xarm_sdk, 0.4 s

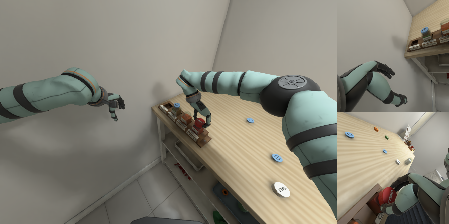R 521 -116 103, 2 1 -100, -70 -71 -2, 38, tips 13 12 104, 18 63 105, 4 63 105. L 486 237 177, 0 0 -100, -100 0 0, 57, tips 13 -5 105, 18 -74 106, 3 -74 105. Base. Camera 159 8 495, 73 5 -68, 6 -100 -1
right.set_servo_cartesian([520.6, -116.2, 102.9, -179.0, -0.6, -44.8])
right.set_gripper_position(404)
right.move_thumb(13.3, 11.8, 104.3)
right.move_index(18.2, 62.8, 105.1)
right.move_middle(3.8, 62.6, 105.5)
left.set_servo_cartesian([485.5, 236.9, 177.3, -179.9, 0.1, -89.9])
left.set_gripper_position(599)
left.move_thumb(12.9, -4.6, 104.6)
left.move_index(17.6, -73.8, 105.5)
left.move_middle(3.4, -74.2, 105.3)
base.move(0.0, 0.0, 0.0)

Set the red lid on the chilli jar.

right.set_servo_cartesian([520.1, -116.1, 101.4, -179.2, -0.6, -67.2])
right.set_gripper_position(414)
right.move_thumb(13.2, 10.5, 104.3)
right.move_index(18.2, 64.0, 105.1)
right.move_middle(3.6, 63.6, 105.3)
left.set_servo_cartesian([485.4, 236.4, 177.4, -180.0, 0.1, -89.9])
left.set_gripper_position(597)
left.move_thumb(13.0, -4.7, 104.6)
left.move_index(17.6, -74.2, 105.5)
left.move_middle(3.4, -74.8, 105.3)
